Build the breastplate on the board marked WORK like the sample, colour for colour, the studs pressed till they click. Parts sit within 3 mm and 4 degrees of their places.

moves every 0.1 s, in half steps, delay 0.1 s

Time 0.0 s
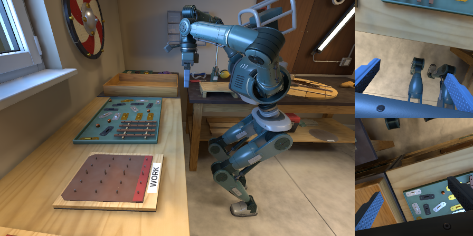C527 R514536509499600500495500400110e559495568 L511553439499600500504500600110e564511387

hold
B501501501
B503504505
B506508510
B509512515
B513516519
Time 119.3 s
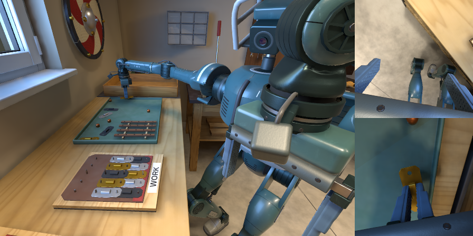C527 R417603524500600500469500595011e488554501 L532553291499600499441500581110e606511284

R509446426500506500500
R513464402499506499500
R516482388499506499500
R514492384499508499500
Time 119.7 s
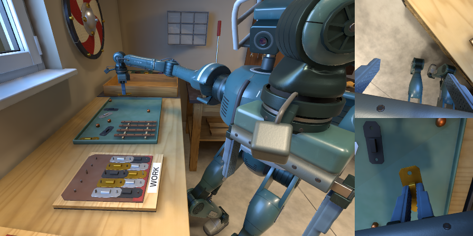C527 R419593508500600500473499596011e492552504 L532553291499600499441500581110e606511284

R516500383499508499500
R514502384499508499500
R514502384499508499500
R514502384499506499500
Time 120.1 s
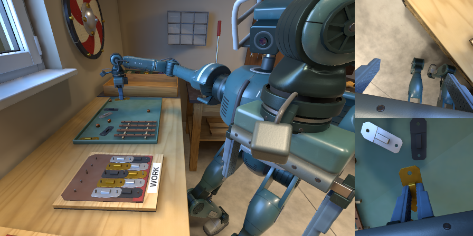C527 R422592480500600501479499598011e492552504 L532553291499600499441500581110e606511284

R514502384499506499500
R514500384499508499500
R514500384500508500500
R516500385500506500500
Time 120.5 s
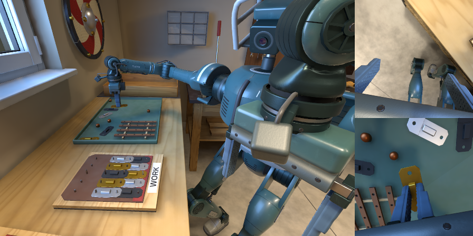C527 R425592456500600501484499599011e484555498 L532553291499600499441500581110e606511284

R514500384500506500500e453512453
R513500385499508499500e451512445
R513500385499508499500e452510441
R513502385500508500500
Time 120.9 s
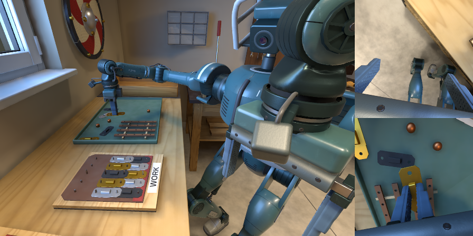C527 R427593435500600500489500599011e477557490 L532554291499600499441500581110e606510284

R513498385500506500500
R514500387500506500500
R514500384499508501500
R514502384499508501500e466496415
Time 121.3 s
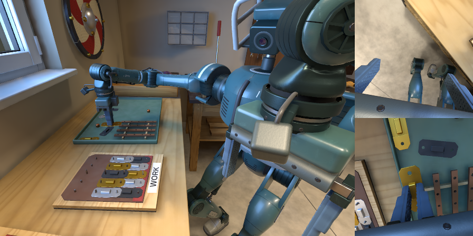C527 R430592410500600501494499600011e467559474 L532553291499600499441500581110e606511284

R514506387500506500500e473492417
R513510388500506500500e477496409
R511524395500508500500e485506414
R511536410
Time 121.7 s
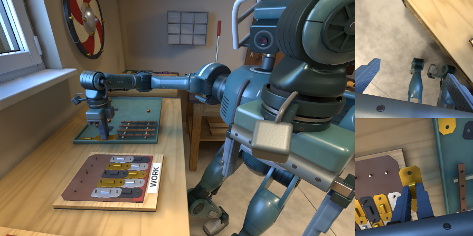C527 R434595383500600501500499600011e460559450 L532553291499600499441500581110e606510284

R507542439499504501500
R504540470499504501500
R501526490
hold
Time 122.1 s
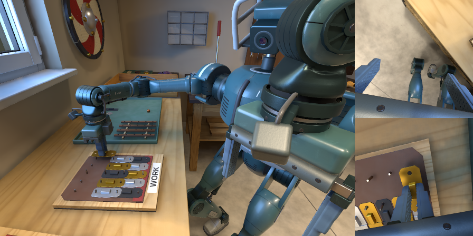C527 R435602375500600501502500600011e460562444 L532553291499600499441500581110e606511284

hold
R500500500
hold
R499504501
R499508501
R499512501
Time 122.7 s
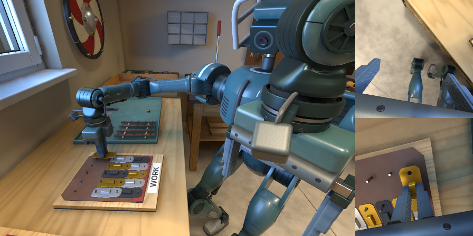C527 R435603375500600500502500600011e460562444 L532553291499600500441500581110e606511284

R500512500
R500514500
R500514500
R500510500
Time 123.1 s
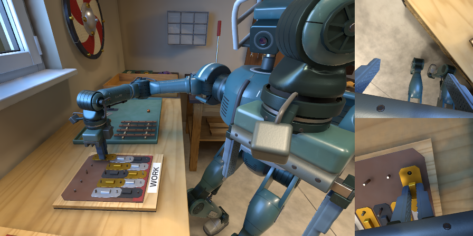C527 R434606375500600500502500600011e460564444 L532553291499600499441500581110e606511284

R500506500
hold
hold
hold
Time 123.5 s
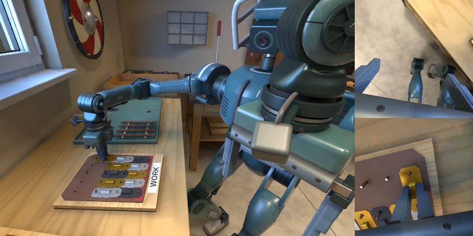C527 R434607375500600500502500600011e460564444 L532553291499600499441500581110e606511284

R500500500499500499510
R500500500499500499508
hold
hold
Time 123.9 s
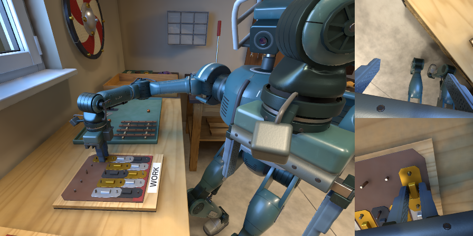C527 R434607375500600500502500600019e460564444 L532553291499600499441500581110e606511284

R500494500
R500486500
R500474500
R500464500
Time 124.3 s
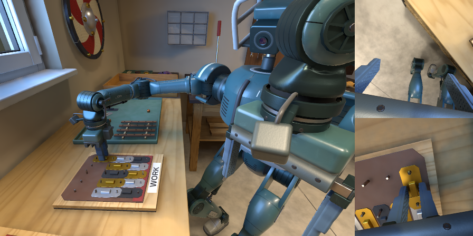C527 R434605375500600500502500600019e460564444 L532553291499600500441500581110e606511284

R499460504500494500500
R494462514501484501500
R490468530501474501500
R486474542500466500500
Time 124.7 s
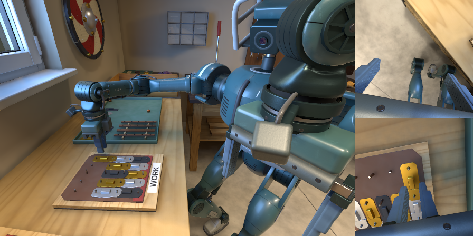C527 R434597377500600500495500600019e460560445 L532553291499600500441500581110e606511284

R483482554499464499500
R482490555500462500500
R482492555500462500500
R482494555500464500500
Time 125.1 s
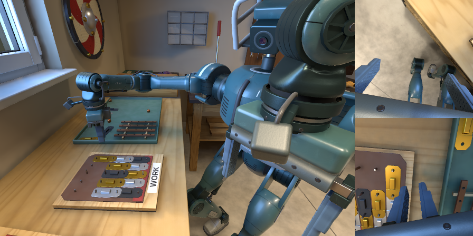C527 R430594389500600500465500594019e461558455 L532553291499600500441500581110e606511284

R482496558500464500500
R482500558500464500500
R480500557500462500500
R480500557500462500500
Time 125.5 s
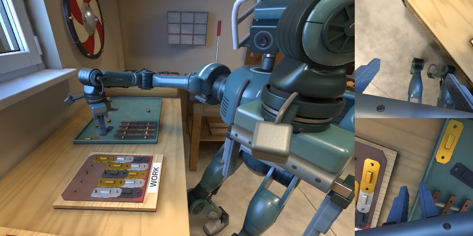C527 R426593400500600500444500583019e462558462 L532553291499600500441500581110e606511284

R482502555500464500500
R483504557500464500500
R480508557500462500500
R480510557500462500500
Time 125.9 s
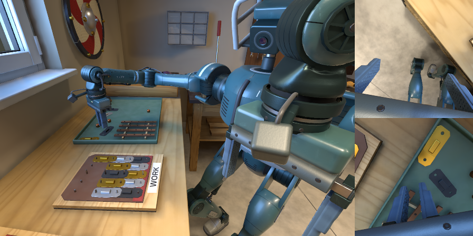C527 R422594412500600500424500565019e465558470 L532553291499600500441500581110e606511284

R482514555500464500500
R483518554500464500500
R484526547500464500500
R487534538500466500500
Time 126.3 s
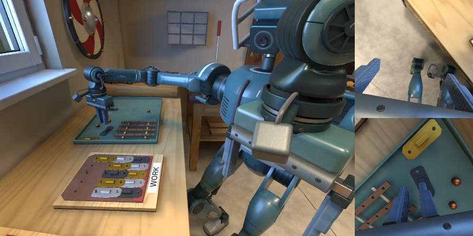C527 R418597423500600500409500543019e468558476 L532553291499600500441500581110e606511284

R491534525500472500500
R497530514501480501500
R499520504500486500500
R500508500500494500500
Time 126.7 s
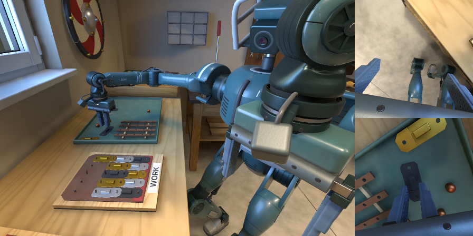C527 R417604428500600500403500525019e470559480 L532553291499600500441500581110e606511284

hold
hold
hold
R501508499
R501516499
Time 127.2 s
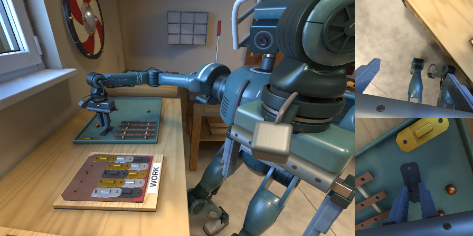C527 R417604428500600500403500524019e470560480 L532553291499600500441500581110e606511284

R503522500
R501524501
R500520500
R500512500
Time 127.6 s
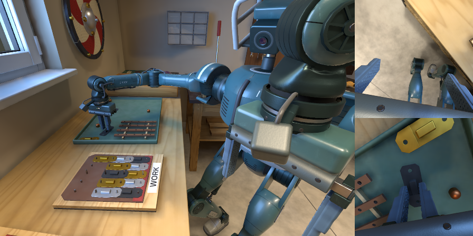C527 R417608428500600500403500524019e470561480 L532553291499600499441500581110e606511284

R500506500
hold
hold
R500500500500500500481
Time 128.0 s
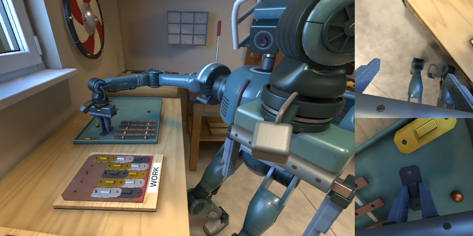C527 R417610428500600500403500524019e470561480 L532553291499600499441500581110e606511284

hold
hold
hold
hold
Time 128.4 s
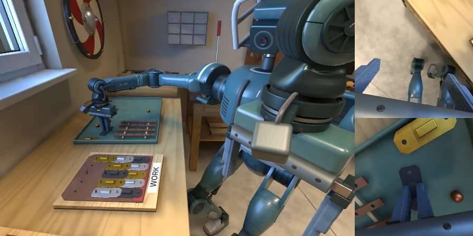C527 R417610428500600500403500524011e470561480 L532553291499600499441500581110e606511284

hold
R500492500
R500482500
R500468500
R500458497500502500500
R501454493500512500500
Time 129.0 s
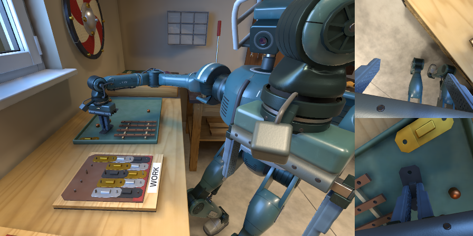C527 R417607428500600500403500524011e470560480 L532553291499600499441500581110e606511284

R503452483500524500500
R509456466500532500500
R514464449500534500500
R517474441501536499500e482490465
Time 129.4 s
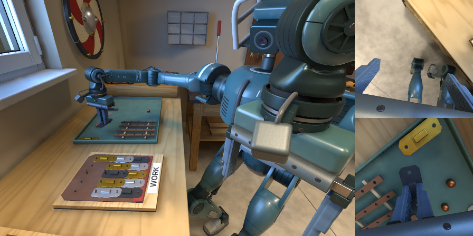C527 R418597424500600500408500538011e469558477 L532553291499600499441500581110e606511284

R518482436501536499500
R518488434500536500500
R518494434500536500500
R518496434500536500500
